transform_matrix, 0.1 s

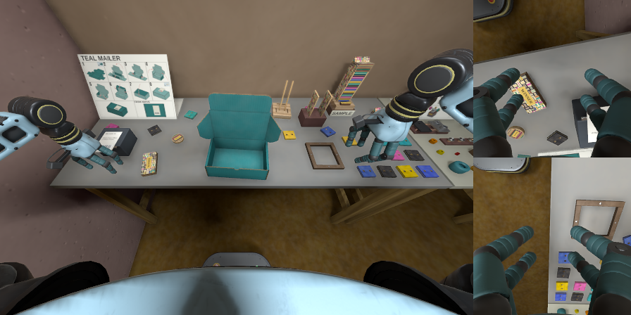R 407 -359 1045, 0 0 -100, 100 4 0, 42, tips 19 -29 131, 19 29 131, -19 28 131, -19 -29 131. L 427 461 946, 0 0 -100, 20 98 0, 75, tips 19 45 131, 19 -45 131, -19 -46 131, -19 46 131. Base. Head 0 54. Camera 126 0 1406, 58 0 -81, 0 -100 0
right matrix: -0.042 0.999 0.002 0.407 0.999 0.042 0.002 -0.359 0.002 0.002 -1.000 1.045; gripper: 0.042; thumb: 0.019 -0.029 0.131; index: 0.019 0.029 0.131; middle: -0.019 0.028 0.131; ring: -0.019 -0.029 0.131
left matrix: -0.979 0.202 0.002 0.427 0.202 0.979 -0.004 0.461 -0.003 -0.004 -1.000 0.946; gripper: 0.075; thumb: 0.019 0.045 0.131; index: 0.019 -0.045 0.131; middle: -0.019 -0.046 0.131; ring: -0.019 0.046 0.131
base: 0.000 0.000 0.000
head: -0.001 0.949

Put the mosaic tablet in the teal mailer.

right matrix: -0.042 0.999 0.002 0.406 0.999 0.042 0.002 -0.358 0.002 0.002 -1.000 1.046; index: 0.019 0.030 0.131; middle: -0.019 0.029 0.131
left matrix: -0.979 0.201 0.002 0.426 0.201 0.979 -0.005 0.462 -0.003 -0.004 -1.000 0.946; index: 0.019 -0.045 0.130; ring: -0.019 0.047 0.132
base: 0.004 -0.004 0.006
